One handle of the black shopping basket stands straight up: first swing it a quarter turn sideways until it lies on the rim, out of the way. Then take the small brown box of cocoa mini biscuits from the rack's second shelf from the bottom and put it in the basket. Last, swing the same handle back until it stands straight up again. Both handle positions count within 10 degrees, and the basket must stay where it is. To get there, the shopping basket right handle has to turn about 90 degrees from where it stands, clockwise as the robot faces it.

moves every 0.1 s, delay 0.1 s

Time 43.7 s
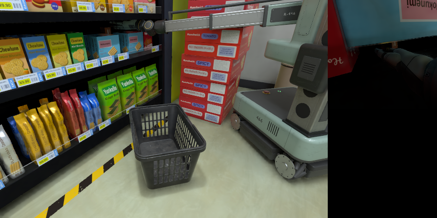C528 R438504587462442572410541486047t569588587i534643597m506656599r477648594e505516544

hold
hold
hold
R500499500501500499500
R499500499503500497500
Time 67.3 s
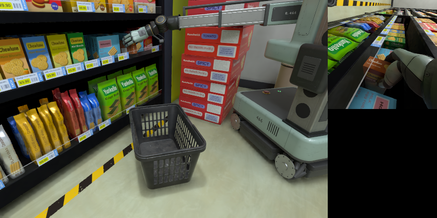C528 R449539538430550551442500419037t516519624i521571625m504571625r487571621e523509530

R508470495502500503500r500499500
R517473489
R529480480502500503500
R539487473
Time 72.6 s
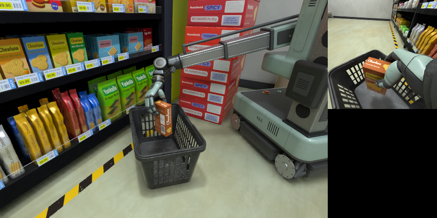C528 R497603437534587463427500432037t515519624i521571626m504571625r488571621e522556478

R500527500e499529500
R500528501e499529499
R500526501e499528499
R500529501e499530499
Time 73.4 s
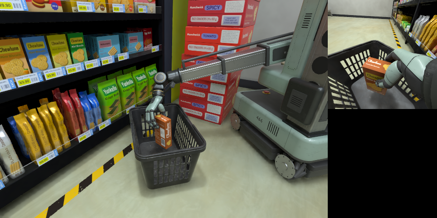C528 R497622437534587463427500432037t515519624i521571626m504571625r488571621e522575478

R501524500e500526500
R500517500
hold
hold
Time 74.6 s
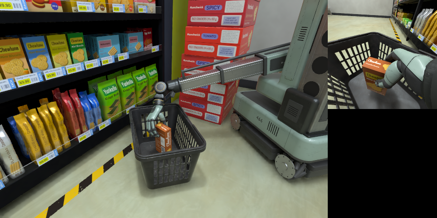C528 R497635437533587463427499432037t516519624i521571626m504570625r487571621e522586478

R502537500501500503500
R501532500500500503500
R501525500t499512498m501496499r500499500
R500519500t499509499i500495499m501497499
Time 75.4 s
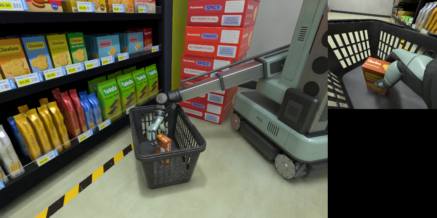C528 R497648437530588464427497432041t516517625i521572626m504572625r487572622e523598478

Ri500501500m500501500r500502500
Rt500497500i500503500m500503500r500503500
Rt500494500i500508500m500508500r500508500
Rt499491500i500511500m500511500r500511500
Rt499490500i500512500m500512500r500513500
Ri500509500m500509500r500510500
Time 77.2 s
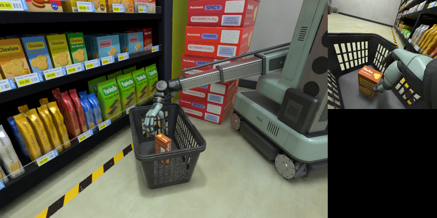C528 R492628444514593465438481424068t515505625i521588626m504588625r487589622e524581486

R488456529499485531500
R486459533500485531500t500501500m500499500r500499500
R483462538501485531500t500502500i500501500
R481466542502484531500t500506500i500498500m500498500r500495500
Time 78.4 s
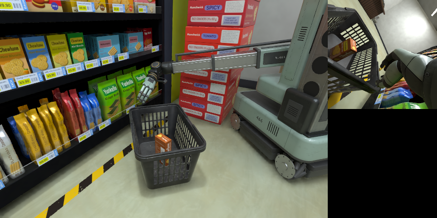C528 R469609483449579465513467407036t515522625i521573626m504572625r487574622e511573522

R487514507504494507500t500502499i500497499m500498500
Rt500508498i500494498m500498499
Rt500501500i500499500m500499500
hold
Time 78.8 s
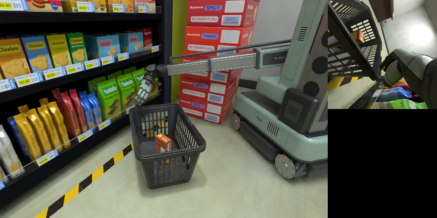C528 R464613485445576465522472406027t515526624i521567625m504569625r487570622e507576524

Rm500500501
Rt500499500i500501500
R500500500t500501500i500499500r500499500
R500505499
R501511497t500502500i500497500m500497500r500498500
R501515496t500505500i500494500m500494500r500495500
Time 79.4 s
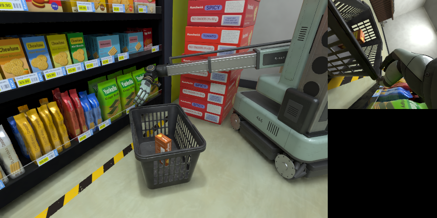C528 R464615485445576465522472406028t515525624i521568626m504568626r487569622e507577524

R501515496t500505500i500494500r500495500
R501511497t500505500i500494500m500494500r500495500
Rt500504500i500494500m500494500r500494500
Rt500504500i500494500m500494500r500495500
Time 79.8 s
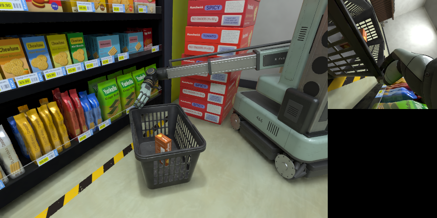C528 R465619484445576465522472406015t515531624i521561626m504561626r487562622e507581523

Rt500504500i500499499m500494499r500494500
Rt500504500i500500499m500494499r500494500
Rt500505500m500499499r500494500
Rt500503499i500494499m500498499r500494500
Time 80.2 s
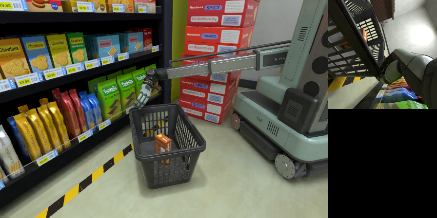C528 R465619484445576465522472406010t515534625i521561625m504557626r487555622e507581523

Rt501507497i500491498m500497498
Rt501508497
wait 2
R500499501
R500498501
R500496500
R500494500
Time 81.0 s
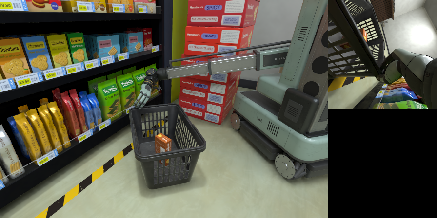C528 R465619484445576465522472406008t515535624i522559626m503556625r487551622e507581523

R500491500
R500488500t501503499
R501480499499500500500i499495499m501499500
R501471497497500500500
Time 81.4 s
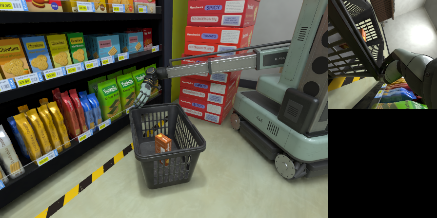C528 R465617484445576465522472406005t515537624i522558625m504555625r487551622e507578523

R502460493496500500500
R503452487496500500500t501504499m500498500r500499500
R505446481495500499500t501502500i500496499m500499500
R507446475495500499500t501503500
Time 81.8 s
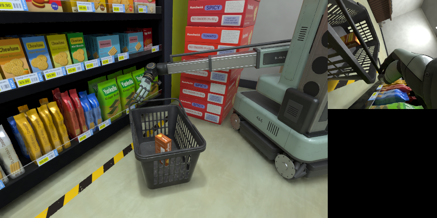C528 R465605482446575462522469407005t515536624i521557626m504554625r487551622e508568521

R508448469495500499500t501506499
R509452464495500499500t502509498
R510457459495500499500t503510497m500499500
R512462454495500499500i499497499
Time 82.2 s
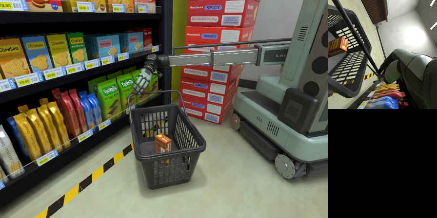C528 R467590473446574459521465409004t513535624i521555625m504554625r487550622e511556513

R513468450495500499500i499496498m500499499
R514474447495500499500i499494498
R513480447495500499500t505506498
R512486450496500499500
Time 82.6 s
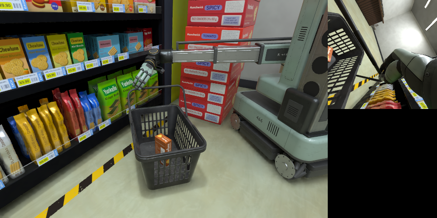C528 R471579458447572455520460411002t513538623i521556626m504554624r487550622e514550501

R511492457496500499500
R509496465t503504499i500496498
R506497478t500501500i500499500m500499500
R503498488t499500500i500501500m500501500
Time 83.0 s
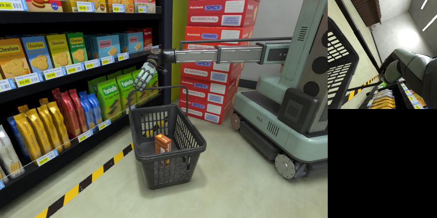C528 R474577444448571453520457412002t514538623i521556626m504554625r487550622e517549491

Rt499499500r500501500
Ri500501500m500501500r500502500
Rt500499500i500501500m500502500
Rt500496500i500504500m500504500r500504500
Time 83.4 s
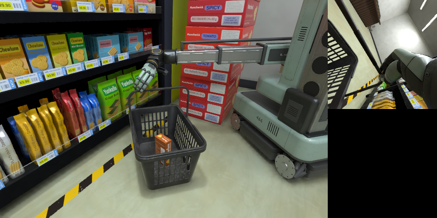C528 R474576442448571453520456412005t513537623i521558626m504556625r487552622e517549490

Rt501491500i500508499m500509500r500508500
Rt502488501i500510500m500511501r500514500
Ri500508500m500510501r501510499
Rt501495501r500510500
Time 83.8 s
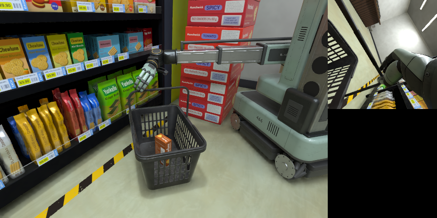C528 R474576442448571453520456412026t514526624i521567626m504567625r487563622e517549490

Rr500506500
R500497501t500501500i500500499m500499500r500504500
R499490505t501498500i500502500m500502500r500504500
R499482510t500499500i500501500m500501500r500501500
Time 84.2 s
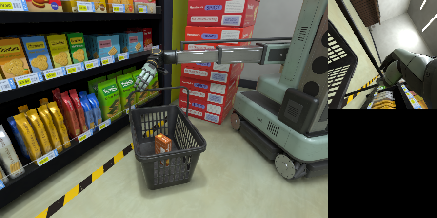C528 R474576443448571453520456412029t515525624i521569625m504569626r488569621e517549490

R500470515t500496500i500504500m500505500r500504500
R502461518t500499500i500501500m500501500r500501500
R507453519t500496500i500504500m500504500r500504500
R512451518t500499500i500501500m500501500r500501500
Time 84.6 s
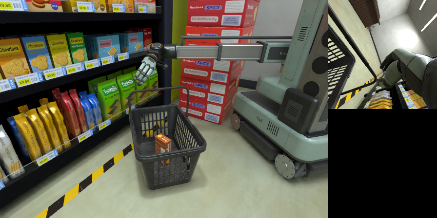C528 R475566447448571453520456412035t515522624i521572625m504572626r487572621e518540495

R513456515t500495500i500504500m500504500r500505500
R512466512t500493500i500506500m500506500r500506500
R507478507
R504488504
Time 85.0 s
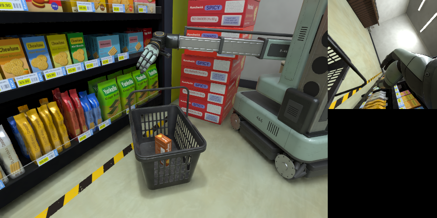C528 R478555451448571453520456412048t515515624i521578625m504578626r487579621e521530498

hold
hold
hold
hold
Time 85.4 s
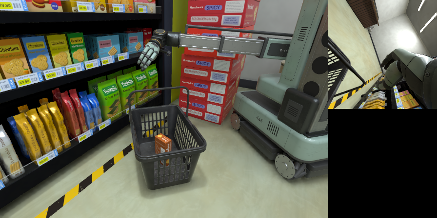C528 R478554452448571453520456412050t515514624i521579625m504579626r487579621e521529498

hold
hold
hold
hold
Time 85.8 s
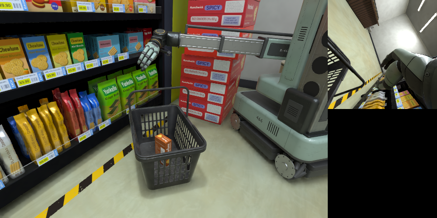C528 R478554452448571453520456412050t515514624i521579625m504579626r487579621e521529498

hold
hold
hold
hold
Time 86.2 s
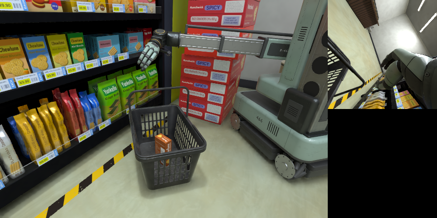C528 R478554452448571453520456412050t515514624i521579625m504579626r487579621e521529498

done
